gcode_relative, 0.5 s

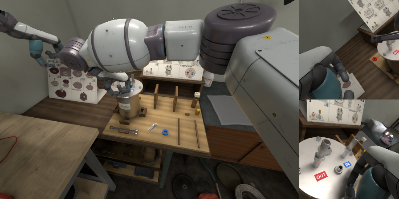R 649 244 227, 1 0 -100, 53 -85 0, 1, tips 25 42 132, 28 70 135, 9 56 86. L 629 510 372, 0 1 -100, -98 20 0, 11, tips 24 -36 133, 26 -80 135, 9 -54 93. Base. Head 11 40. Camera 227 16 577, 76 14 -64, 19 -98 0

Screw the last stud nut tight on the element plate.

T1 G91 G1 X0.0 Y0.0 Z0.0 A0.0 B0.0 C0.0 S7.2
T1 M100 (thumb) -1.6 -3.3 0.2
T1 M100 (index) -1.0 5.0 0.3
T1 M100 (middle) 0.0 -0.5 3.3
T2 G91 G1 X0.0 Y0.0 Z0.0 A0.0 B0.0 C0.0 S10.6
